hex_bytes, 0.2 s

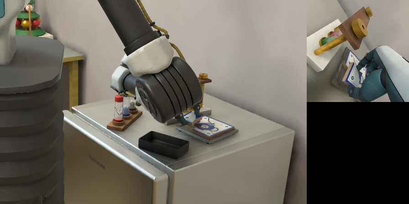R 121 473 1203, 36 92 -11, 71 -20 68, 24, tips 15 20 124, 15 72 125, 6 45 63, -10 42 57, -22 41 51. Base. Camera 1251, 2 34 94, 100 -5 0

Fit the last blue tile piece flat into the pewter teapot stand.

80380180D800800800EA180080080080080080080080080E8008008008037FE812800800800
